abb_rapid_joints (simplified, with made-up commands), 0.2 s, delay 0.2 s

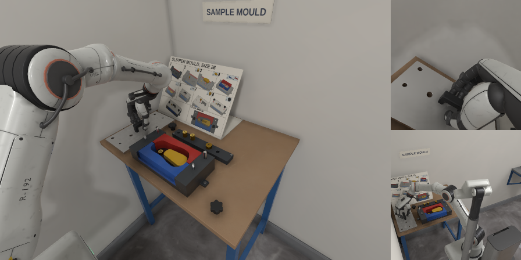R joints -24 38 76 23 71 -105, 603 394 39, -9 2 -100, 0 100 2, 31, tips 22 39 176, 33 91 178, 9 91 178, -14 57 94, -31 55 85. Torso joints 386. Base. Camera 226 -292 525, 60 54 -59, 64 -77 -6
MoveAbsJ [-23.5,38.1,76.5,23.4,71.3,-104.6], v10, fine, tool0;
g_MoveTo 30.8;
Set_thumb [21.7,39.2,176.5];
Set_index [33.5,91.3,178.2];
Set_middle [8.6,91.4,177.8];
Set_ring [-13.8,56.7,93.8];
Set_little [-30.5,55.5,84.9];
Set_torso [386.1];
Set_base [0.0,0.0,0.0];

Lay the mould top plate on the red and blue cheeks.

MoveAbsJ [-23.5,38.1,76.7,23.6,71.0,-104.7], v10, fine, tool0;
g_MoveTo 16.9;
Set_thumb [21.3,45.5,176.5];
Set_index [33.5,81.7,178.3];
Set_middle [8.6,83.3,177.8];
Set_ring [-13.9,56.6,93.8];
Set_little [-29.8,55.5,84.9];
